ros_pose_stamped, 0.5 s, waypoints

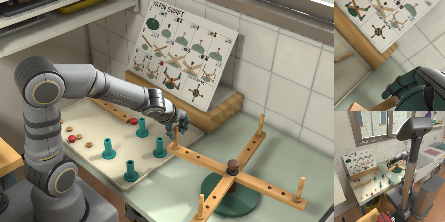R 449 -58 161, 4 2 -100, 100 2 4, 26, tips 13 20 105, 18 59 106, 4 59 106. Base. Camera -265 -717 991, 57 56 -61, 70 -72 0
pose: {position: {x: 0.4489, y: -0.0577, z: 0.1609}, orientation: {x: 0.699, y: 0.715, z: 0.021, w: 0.009}}
gripper: {position: 0.0259}
thumb: {thumb_x: 0.0126, thumb_y: 0.0202, thumb_z: 0.1045}
index: {index_x: 0.0181, index_y: 0.0588, index_z: 0.1059}
middle: {middle_x: 0.0038, middle_y: 0.0585, middle_z: 0.1056}
base: {forward: 0.0000, left: 0.0000, turn_left: 0.000}

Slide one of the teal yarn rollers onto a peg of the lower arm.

pose: {position: {x: 0.4487, y: -0.0574, z: 0.2062}, orientation: {x: 0.698, y: 0.715, z: 0.021, w: 0.009}}
gripper: {position: 0.0257}
thumb: {thumb_x: 0.0127, thumb_y: 0.0199, thumb_z: 0.1046}
index: {index_x: 0.0180, index_y: 0.0594, index_z: 0.1059}
middle: {middle_x: 0.0038, middle_y: 0.0586, middle_z: 0.1055}
base: {forward: 0.0000, left: -0.0001, turn_left: 0.000}
